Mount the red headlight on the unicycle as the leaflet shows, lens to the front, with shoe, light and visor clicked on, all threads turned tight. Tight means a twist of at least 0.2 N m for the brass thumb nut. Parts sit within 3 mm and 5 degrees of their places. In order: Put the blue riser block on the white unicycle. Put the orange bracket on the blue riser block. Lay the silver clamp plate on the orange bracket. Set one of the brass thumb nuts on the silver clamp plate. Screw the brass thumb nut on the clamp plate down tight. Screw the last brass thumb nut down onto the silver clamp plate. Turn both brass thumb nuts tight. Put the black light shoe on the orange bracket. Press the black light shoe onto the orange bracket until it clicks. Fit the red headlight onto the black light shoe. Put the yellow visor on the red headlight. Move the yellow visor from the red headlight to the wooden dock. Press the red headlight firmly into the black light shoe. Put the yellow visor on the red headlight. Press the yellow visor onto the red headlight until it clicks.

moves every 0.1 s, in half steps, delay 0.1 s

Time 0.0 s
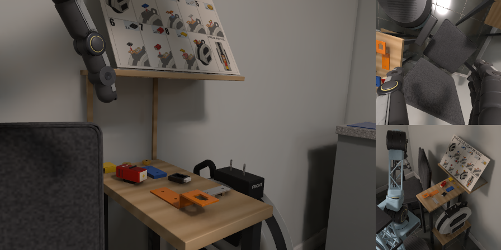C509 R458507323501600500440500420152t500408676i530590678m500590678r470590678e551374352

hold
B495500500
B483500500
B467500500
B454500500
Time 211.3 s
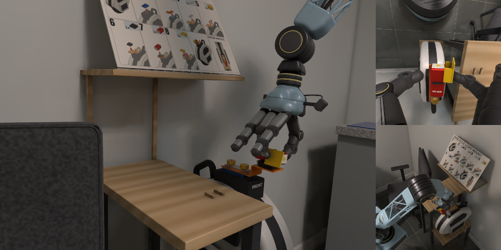C509 R556549424488599489423484438061t500456664i530624657m500540666r470623659e628389399

R502498502m500497500
R502498502
R502496502
R502496502
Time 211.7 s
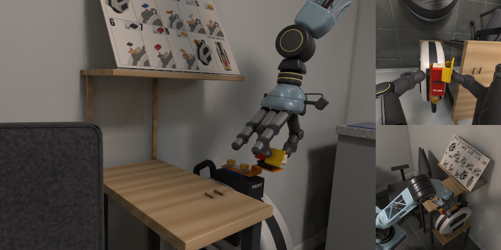C509 R556548424488599489423484438056t500459664i530624657m500538666r470623659e629389399

hold
R502500500m500501500
hold
hold
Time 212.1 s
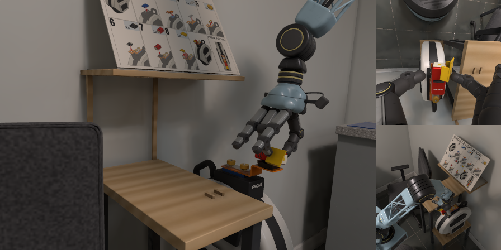C509 R556547425488599489423484438054t500459664i530624657m500537666r470623659e629388398

R500498500m500501500
R502496502
R504494502
R504494502
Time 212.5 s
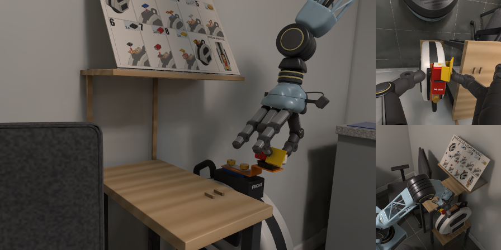C509 R557547425488599489423484438056t500459664i530624657m500538666r470623659e629388398

R502494502
R502496502
R504496502
R504496502
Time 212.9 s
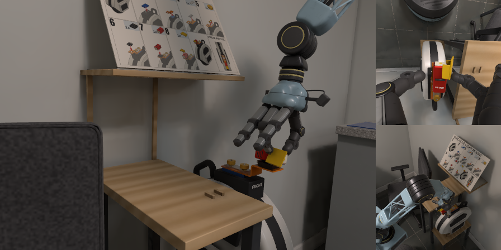C509 R557546425488599489423484438056t500459664i530624657m500538666r470623659e630388398

R504496502
R504496504
R506496504
hold
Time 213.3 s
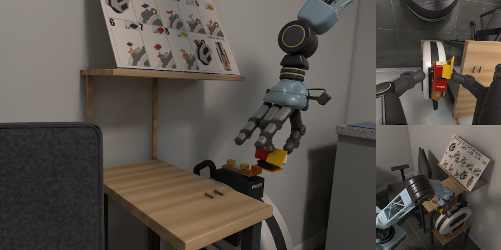C509 R558545426488599489423484438056t500459664i530624657m500538666r470623659e631387397

R502498500
hold
hold
hold
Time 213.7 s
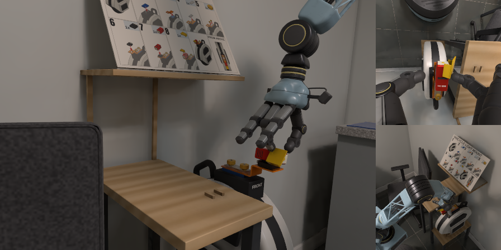C509 R559544426488599489423484438056t500459664i530624657m500538666r470623659e632387397

R500500502
R502500502
R504498502
R504498502
R504498502
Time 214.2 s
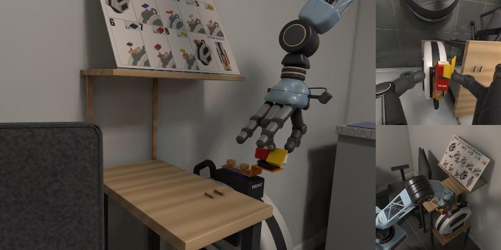C509 R559544427488599489423484438056t500459664i530624657m500539666r470623659e632387397

R502498502
R502498502
R504498502
R504498502
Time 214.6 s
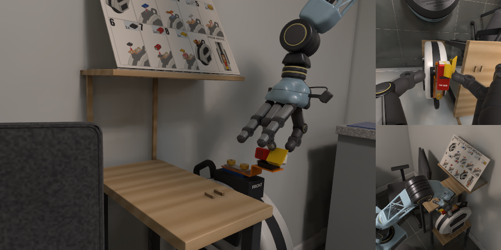C509 R559544427488599489423484438057t500459664i530624657m500540666r470623659e633387397

R504498502m500498500
Rm500497499
R502500502
Rm500496499
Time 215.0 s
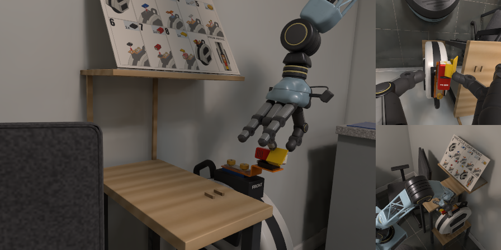C509 R560544428488599489423484438058t500459664i530624657m500541666r470623659e633387396

hold
Rm500495499
R500500500
R498500498
R496500498m500494499
R496498496
R496498496m500496499
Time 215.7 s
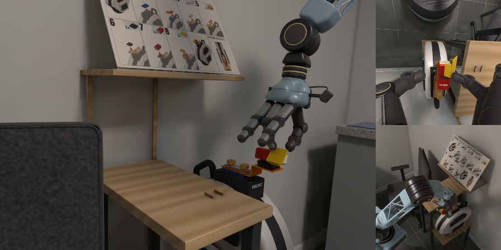C509 R559544427488599489423484438055t500460664i530624657m500538666r470623659e633387396

R496498498
Rm500498499
hold
Rm500500499
Rm500501500
R500498498
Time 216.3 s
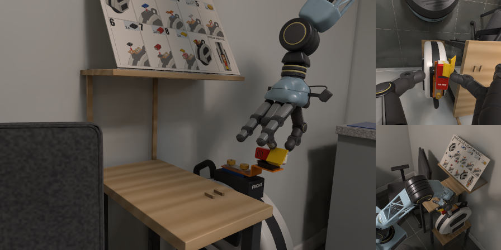C509 R559543427488599489423484438053t500459664i530624657m500536665r470623659e632387396

R498498498m500502501
R496498498m500502501
R496498498
R496496498
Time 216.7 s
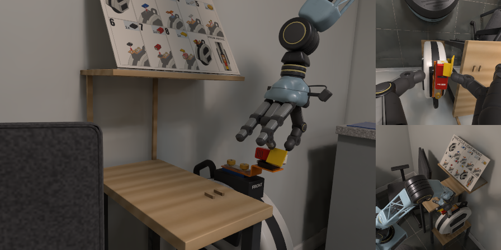C509 R558543426488599489423484438055t500459664i530624657m500538666r470623659e632387396

hold
hold
hold
R502500498
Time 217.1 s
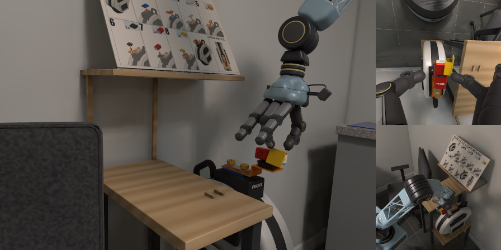C509 R558543426488599489423484438055t500459664i530624657m500538666r470623659e632386396

R500502496
R500504496
R500504496
R500504496
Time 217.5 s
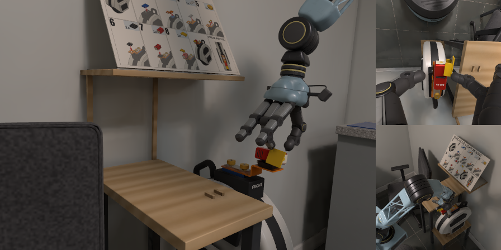C509 R558543426488599489423484438056t500459664i530624657m500538666r470623659e632386396

R500506494t500502497r500502498
R500510494t500504498i500499501m500496499r500501499
R498512494t500504499i500496503m500494499r500499501
R498512494i500495504r500498501
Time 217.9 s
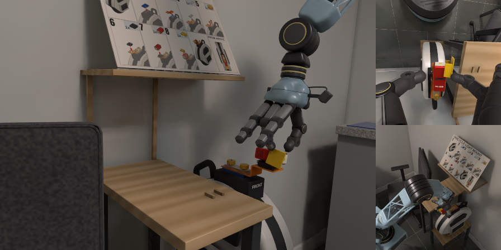C509 R558544425487599489423484438052t500462662i530624658m500537664r470622659e631386396

R496510496t500502499i500495504m500496499r500498501
R498504498t500502499i500494504m500497499r500498501
Rt500498499i500505496m500504499r500505496
Rt500500499m500502500
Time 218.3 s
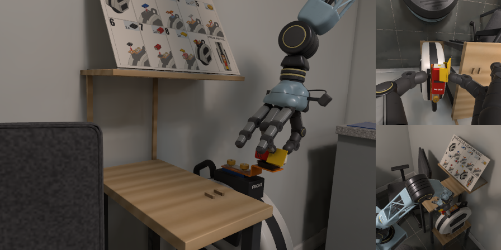C509 R558546424488599489423484438044t500464661i530617663m500532664r470619661e630387397

Rt500505498i500501499m500493497r500499501
Rt500510496i500493505m500483493r500493506
Rt500498499i500502498m500504499r500501499
Rt500502499m500499498
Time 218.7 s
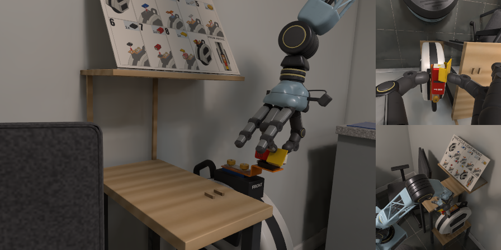C509 R557546424488599489423484438035t500469658i530618662m500528661r470620662e630387397

Rt500497500m500504499
Rt500496500m500504499
R498500500r500501499
hold
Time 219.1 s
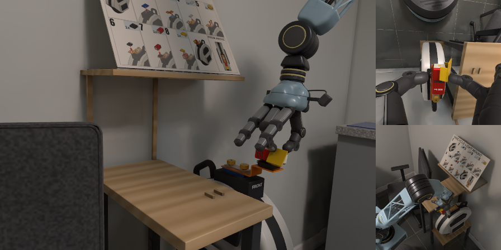C509 R558546424488599489423484438044t500466658i530624657m500533660r470624657e630387397

hold
hold
R498498498t500499501
Rt500502500i500498502m500495499r500498502
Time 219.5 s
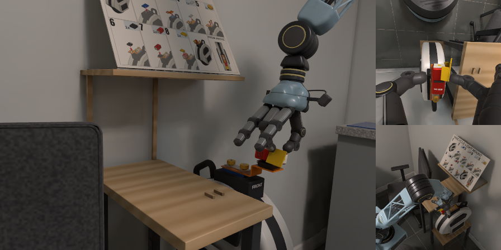C509 R557546424488599489423484438047t500464658i530624657m500535660r470625657e630387397

R496498496t500501500i500501500m500499500r500501500
Rt500499500
R496500498t500504498i500498502m500493498r500498501
Rt500500499i500499500m500499500r500499500
